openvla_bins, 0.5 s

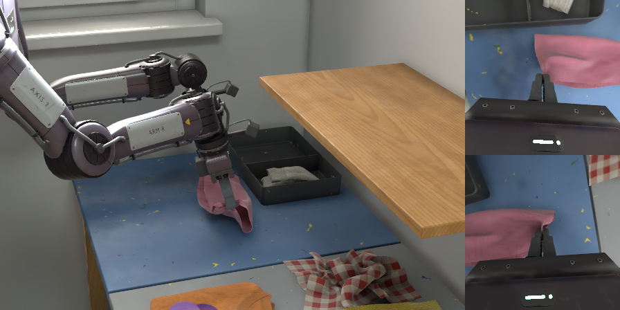R -5 97 1625, 26 89 37, 11 35 -93, 2. L -63 2 1798, 15 90 40, 16 38 -91, 2. Base. Camera 845, 1 -91 -42

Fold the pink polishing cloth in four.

135 91 111 139 132 114 0 133 85 108 140 139 105 0 128 128 128
